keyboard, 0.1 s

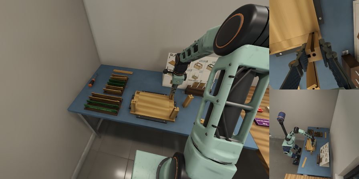R 291 575 510, 11 99 7, 20 -9 98, 27. Base. Head 12 48. Camera 694, 0 74 67, 100 0 0

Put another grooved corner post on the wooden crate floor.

> d3 f1 w2 k1 j1 x27
